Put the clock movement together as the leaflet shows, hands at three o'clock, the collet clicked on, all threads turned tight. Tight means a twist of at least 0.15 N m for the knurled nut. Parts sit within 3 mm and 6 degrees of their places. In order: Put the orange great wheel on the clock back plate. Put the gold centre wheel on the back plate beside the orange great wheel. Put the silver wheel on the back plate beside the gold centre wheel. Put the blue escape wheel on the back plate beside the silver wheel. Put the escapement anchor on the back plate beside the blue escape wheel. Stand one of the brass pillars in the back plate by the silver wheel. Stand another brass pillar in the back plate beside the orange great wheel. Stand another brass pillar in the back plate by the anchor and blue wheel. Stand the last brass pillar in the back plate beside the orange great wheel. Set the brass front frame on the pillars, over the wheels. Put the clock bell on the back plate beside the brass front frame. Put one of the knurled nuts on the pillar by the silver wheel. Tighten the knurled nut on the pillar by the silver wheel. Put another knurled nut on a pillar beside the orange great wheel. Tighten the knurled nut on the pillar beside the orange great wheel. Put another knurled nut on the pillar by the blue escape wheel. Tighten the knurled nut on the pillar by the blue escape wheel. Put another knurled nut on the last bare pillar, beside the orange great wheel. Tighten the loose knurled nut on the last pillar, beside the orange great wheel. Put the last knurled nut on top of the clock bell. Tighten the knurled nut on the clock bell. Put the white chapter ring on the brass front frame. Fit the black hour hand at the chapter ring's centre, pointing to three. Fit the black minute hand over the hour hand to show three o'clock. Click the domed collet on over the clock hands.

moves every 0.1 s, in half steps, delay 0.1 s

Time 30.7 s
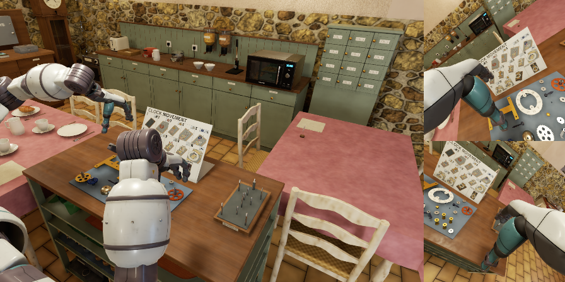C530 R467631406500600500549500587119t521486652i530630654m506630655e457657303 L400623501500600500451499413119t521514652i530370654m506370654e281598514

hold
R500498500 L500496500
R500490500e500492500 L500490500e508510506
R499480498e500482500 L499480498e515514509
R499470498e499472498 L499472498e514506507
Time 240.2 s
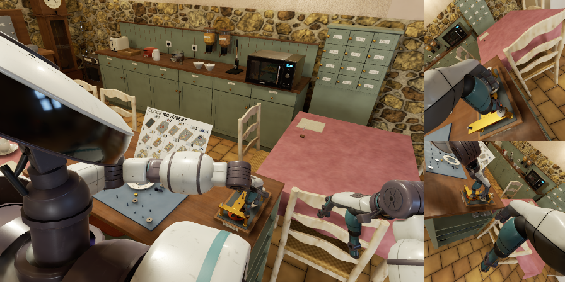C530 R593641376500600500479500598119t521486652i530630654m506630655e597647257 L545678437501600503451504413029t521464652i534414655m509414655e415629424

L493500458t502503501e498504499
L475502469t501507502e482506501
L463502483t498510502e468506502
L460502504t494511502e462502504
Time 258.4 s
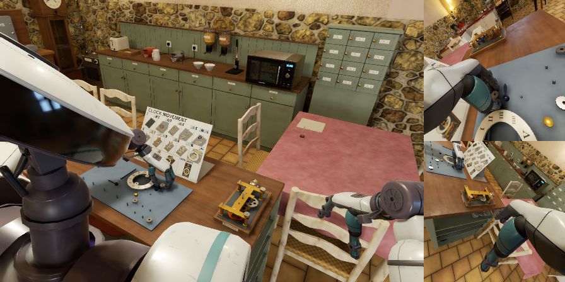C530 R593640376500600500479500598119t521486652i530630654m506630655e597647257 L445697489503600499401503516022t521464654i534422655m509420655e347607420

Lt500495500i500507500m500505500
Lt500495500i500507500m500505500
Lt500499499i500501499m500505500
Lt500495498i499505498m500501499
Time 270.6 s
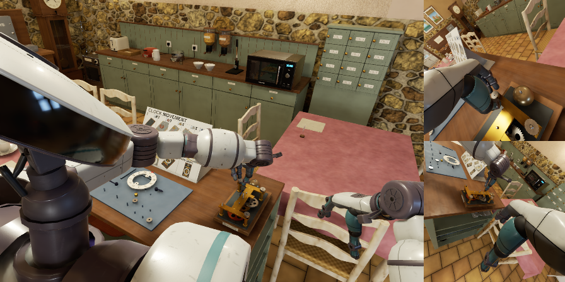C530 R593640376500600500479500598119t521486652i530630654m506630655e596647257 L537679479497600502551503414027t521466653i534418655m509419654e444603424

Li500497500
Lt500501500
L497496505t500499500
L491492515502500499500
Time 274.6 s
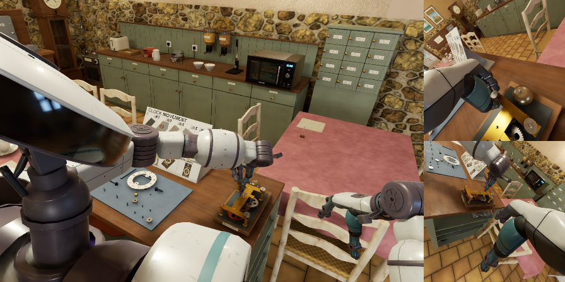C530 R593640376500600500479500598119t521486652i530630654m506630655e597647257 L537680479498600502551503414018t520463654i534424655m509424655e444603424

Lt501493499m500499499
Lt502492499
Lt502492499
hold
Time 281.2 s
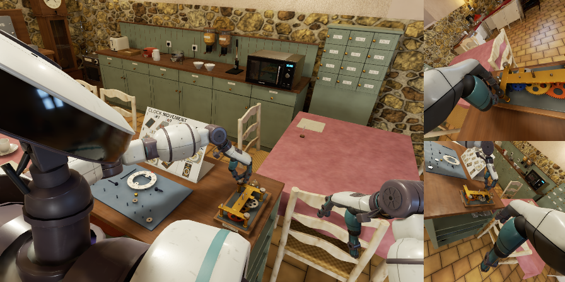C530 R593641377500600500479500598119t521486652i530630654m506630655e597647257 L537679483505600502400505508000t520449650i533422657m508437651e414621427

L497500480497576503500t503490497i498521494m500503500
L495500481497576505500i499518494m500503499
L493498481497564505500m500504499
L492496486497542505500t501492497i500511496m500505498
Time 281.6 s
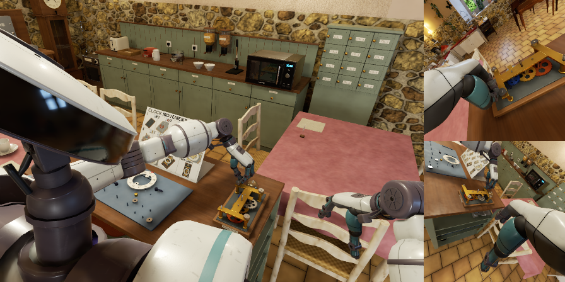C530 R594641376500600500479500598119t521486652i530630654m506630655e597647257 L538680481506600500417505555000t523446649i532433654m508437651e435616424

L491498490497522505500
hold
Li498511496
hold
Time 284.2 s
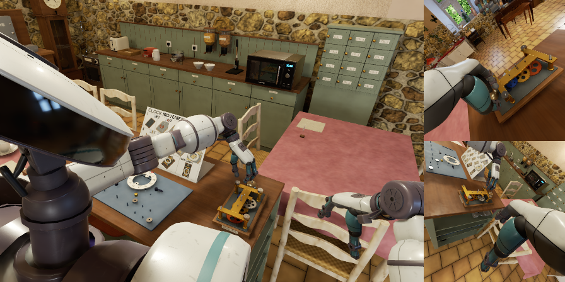C530 R593640376500600500479500598119t521486652i530630654m506630655e597647257 L538676481505600498422504563032t521469653i533416655m509416654e442612423

hold
L497500497
L492500494
L483500490e462508512
L476500486498500501500e452510514
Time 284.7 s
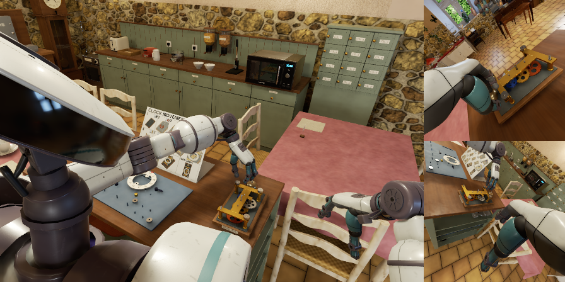C530 R593640376500600500479500598119t521486652i530630654m506630655e596647257 L538675480504600499422504563032t521468653i533416655m509416654e437613424

L478500485
L482506488498500501500
L492510494
L499516498
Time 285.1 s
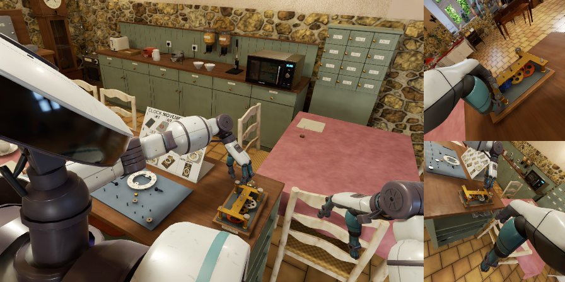C530 R593640376500600500479500598119t521486652i530630654m506630655e597647257 L533676477504600498422504563032t521468653i533416655m509416654e430615426

L500518500
L500514500
L500508500
hold
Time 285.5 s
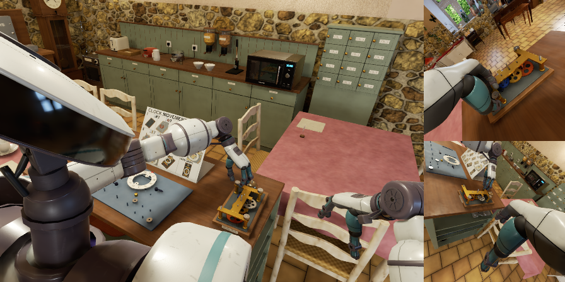C530 R593640376500600500479500598119t521486652i530630654m506630655e597647257 L533679477504600498422504563032t521468653i533416655m509416654e431617425

hold
hold
hold
L500500500501494502500t500497500i500503500m500503500
L500500500499484502500t501495499i500503499m500502499
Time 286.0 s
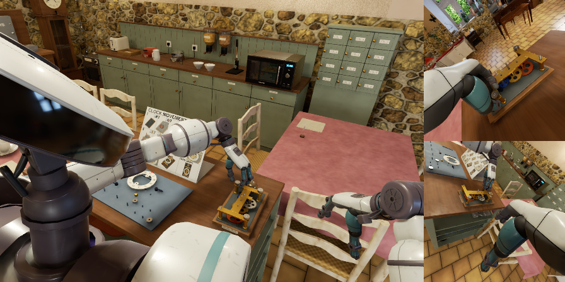C530 R593640376500600500479500598119t521486652i530630654m506630655e597647257 L533679477504600498422504562032t521468653i533416655m509416654e431617425

L498500501499464502500t500499500i500502500m500501500
L498502499500444500500t500498500i500502500m500501500
L496502499502430499500t501492498i500505499m500504499e395522511
L498498499501424498500t500500501i500501500m500501500
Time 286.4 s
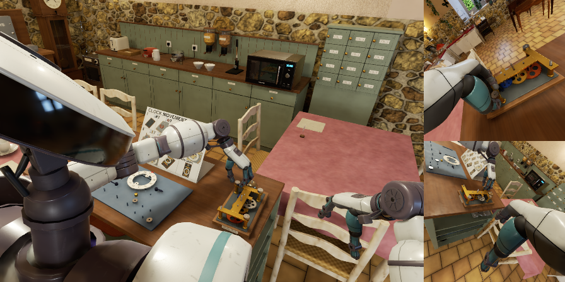C530 R593640376500600500479500598119t521486652i530630654m506630655e596647257 L533680477502600498409502541027t521466653i533419655m509418654e421620426

L499500498501426496500i500499500
L500502494499428496500t499504501i500497501e437524496
L501500496499428498500i500498500e460554481
L501500498501426498500e483576467
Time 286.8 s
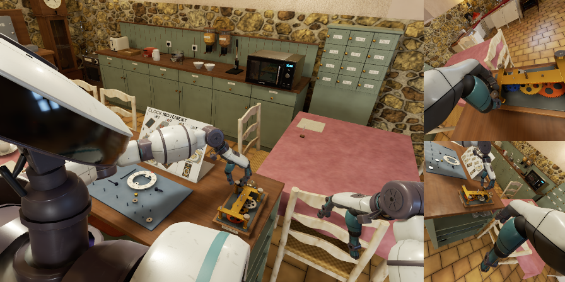C530 R593640376500600500479500598119t521486652i530630654m506630655e596647257 L533680476502600499402502482026t521465653i534419655m509419654e403626426

L500502500502428499500
L500498500504432499500
L502500499504448499500t500496500i500504500m500503500
L501502498502468501500t500495500m500504500
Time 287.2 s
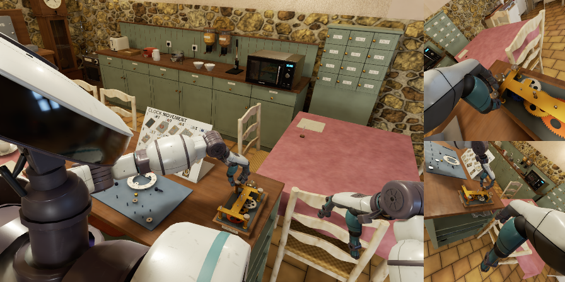C530 R593640376500600500479500598119t521486652i530630654m506630655e596647257 L533679476503600501423503436026t521465653i534418654m509419654e403635422

L500500500501490502500i500504500m500504500
L500500500501508502500t500496500i500504500m500504500
L499502502500532500500t500501500i500504500m500505500
L499500502500556500500t500499500i500501500m500501500
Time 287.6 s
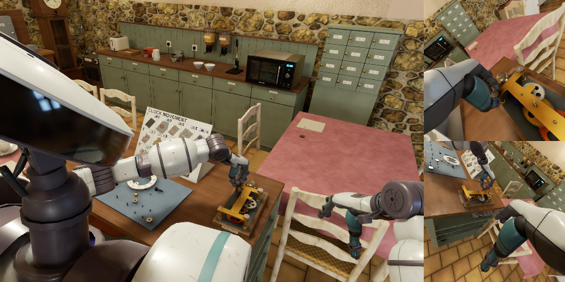C530 R593640376500600500479500598119t521486652i530630654m506630655e596647257 L533679476502600501425503434017t521461653i534423655m509423654e403634422

L499502502500570500500t501490497i499503499m499503498
L500500500500572500500t502482494i499507497m499506496
L500500500499572498500t502480493i498510496m499508496e522474513
L501498502498572499500
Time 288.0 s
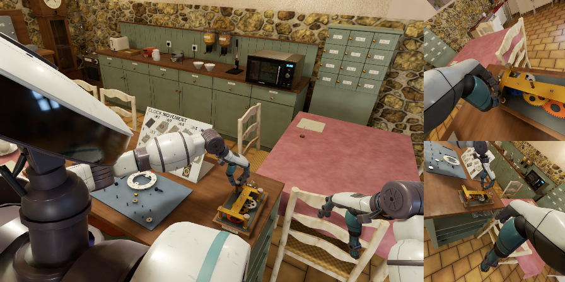C530 R593640376500600500479500598119t521486652i530630654m506630655e596647257 L533680476502600501404503471013t523458652i533424654m508425653e403631424

L502498501498574501500t499482494i498511497m500508497
L504498499498578501500t496483494m501506498e582470504
L502498499498582501500
L502500499501580502500t493482494
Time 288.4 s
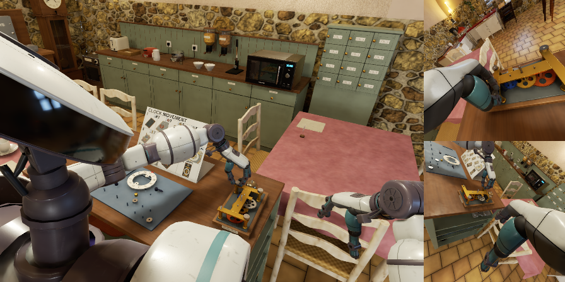C530 R593640376500600500479500598119t521486652i530630654m506630655e597647257 L533680477504600499405504532012t527457652i533423655m508428653e420624425

L501500498501572502500
L501500496501550502500
L501498496499526504500t498487496i499508497m500503499
L499498496501504504500t500496499i500501500m500501500
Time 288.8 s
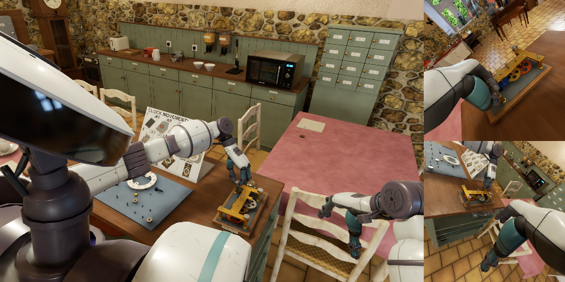C530 R593641376500600500479500598119t521486652i530630654m506630655e597647257 L533680477504600497428505569012t523458653i533424655m509428653e439616423

L499500496501484504500t501500500i500498500m500499500e467508509
L497500497501458502500
L497500497500436500500t500500499i500498500m500498500
L495502497500424500500i500498500
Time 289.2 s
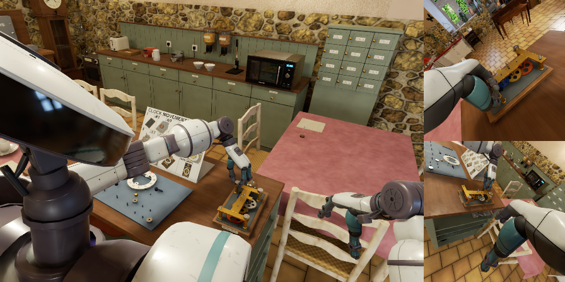C530 R593640376500600500479500598119t521486652i530630654m506630655e596647257 L533680477502600498416503554016t523461653i533422655m509427653e425621425

L497500497499420498500t501501499i500496500m500497500e388530506
L499500496501420498500t501502499m500497499
L499500496501422498500e425538490
L501502496501422498500t501501500e456572472
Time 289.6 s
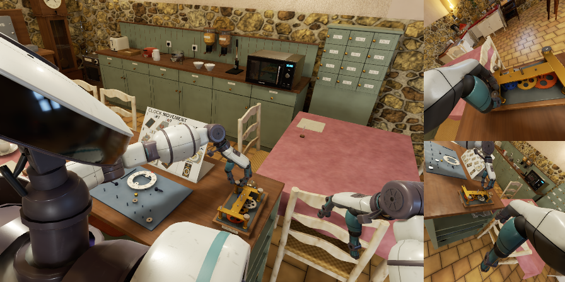C530 R593640376500600500479500598119t521486652i530630654m506630655e596647257 L533679477502600500400502500021t524462652i533418655m509423653e407627425

L499502496501420498500t500500501e479586460
L498500501501420498500m500499501
L501500502502424499500t497503501i500501500m500496502
L501500502504444499500t497499501i500504500
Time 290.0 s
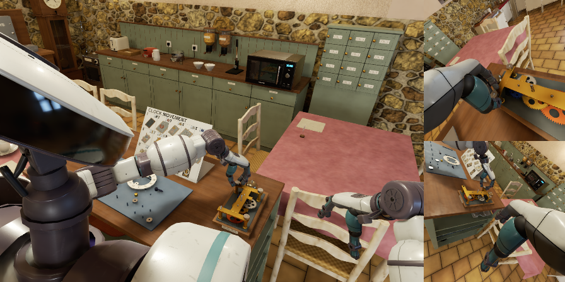C530 R593640376500600500479500598119t521486652i530630654m506630655e597647257 L533680476503600500416502446023t524463653i533418655m509421653e405639419

L502498499504466499500t498497500i500505500
L500498500502488499500i500505500
L500498500502508501500t500495500i500499500
L499502502502534501500i500498500
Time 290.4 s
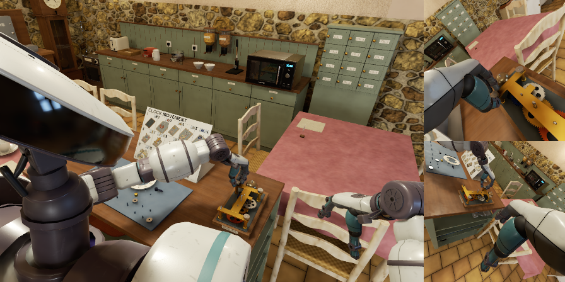C530 R593640376500600500479500598119t521486652i530630654m506630655e597647257 L533679476503600501428503431020t522461653i534423655m509418654e405641418

L499500502500558500500t500501500i500501500
L499500502499572498500t500495498i500505499m500503499
L499500504499576498500t501486496i499509498m500507498
L499500504498576501500t502479493i498511497m500510496
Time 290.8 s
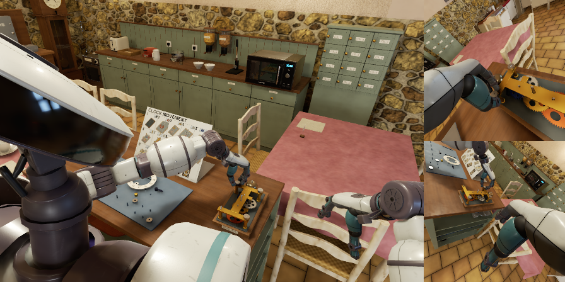C530 R593640376500600500479500598119t521486652i530630654m506630655e597647257 L533680476503600501405503467017t522459653i534424654m509419654e405636421

L501498504498574501500e540454521
L503498505498576499500t500482494i498511497m500507498
L503498503498580499500t498482493
L502500501498580501500t495482494i499513496
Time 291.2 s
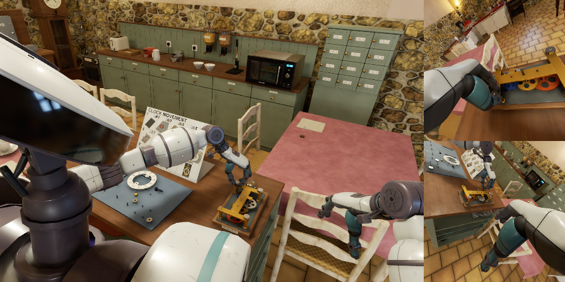C530 R593640376500600500479500598119t521486652i530630654m506630655e597647257 L533680477503600499403503522012t527456652i533424655m508424653e417628424

L503500503501578502500i499512496
L505500505501566502500
L505498503501544502500t491484494i498508497m500507497
L505498503501522502500
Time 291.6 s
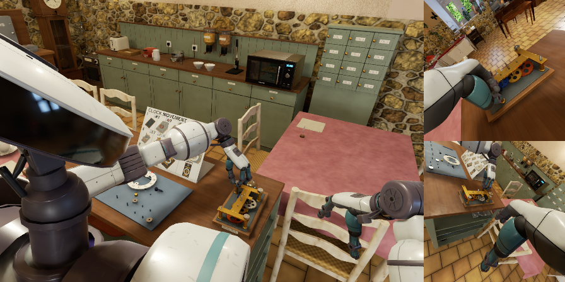C530 R593640376500600500479500598119t521486652i530630654m506630655e597647257 L533680477503600498426504567008t531454652i534428654m508424653e437619422

L503498503501510502500t487485494m500506497
L502498501
hold
Lt486485494
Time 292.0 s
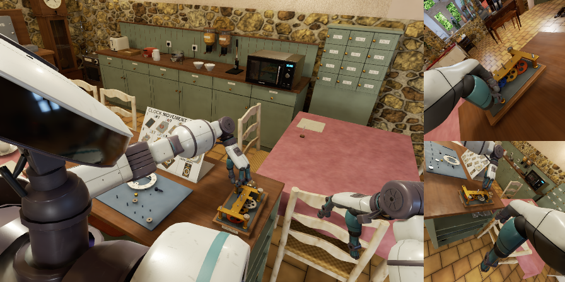C530 R593640376500600500479500598119t521486652i530630654m506630655e597647257 L533680477503600497430504572008t530454652i534427654m508424653e440617422

Lt493492498i499504499m500503499
L504498501500500500500t499499500i500501500m500501500
Lt500501500i500499500m500499500
hold
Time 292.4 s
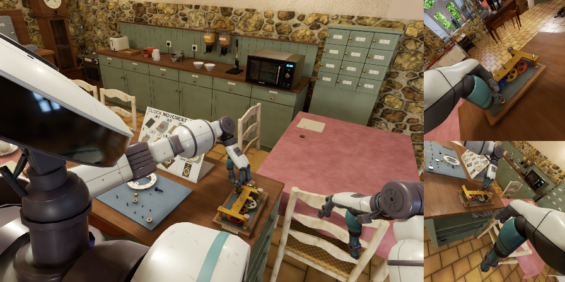C530 R593640376500600500479500598119t521486652i530630654m506630655e597647257 L533679477502600497430504572010t531455653i534427654m508424653e440617422

L502500501i500499500m500498500
Lt498500500i500499500
Lt497503500i500496500m500496500
Lt497504500i500496500m500497500
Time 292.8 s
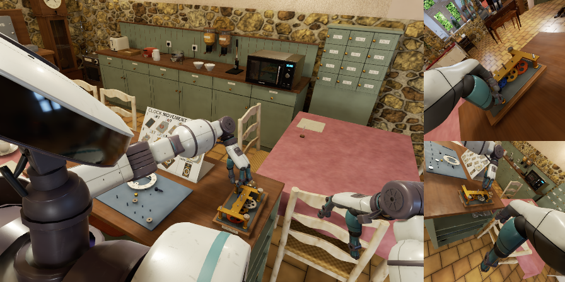C530 R593640376500600500479500598119t521486652i530630654m506630655e597647257 L533679477502600497430504572013t532457653i534425654m508422653e440617422

Lt497504499m500499500
Li500499500m500501500
L500494500t498504500i500498500m500499500
L500482500t496505501i500496500m501497501
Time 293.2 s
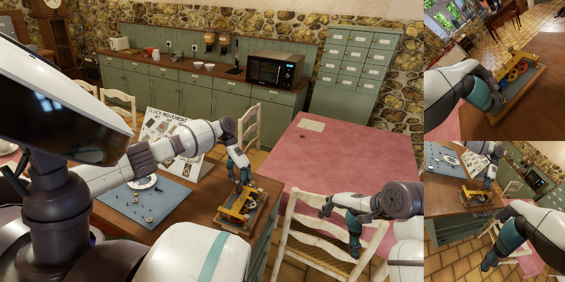C530 R593640376500600500479500598119t521486652i530630654m506630655e597647257 L533679477502600497430504572021t529462652i534421654m508420653e441617422

L496472499t494505501i500496500
L486472493500496500500i500497500m501498501e460500514
L465480486500492500500t496502500
L440490474500486500500i500499500m500499500
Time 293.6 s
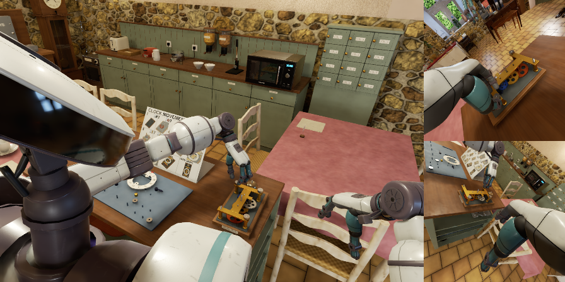C530 R594640376500600500479500598119t521486652i530630654m506630655e596647257 L530673476502600498428503570029t523467653i534417654m509417654e432617424

L418498463498480499500
L407500458498476499500
L399498454498476499500e345544491
L399500452498476499500e347534484
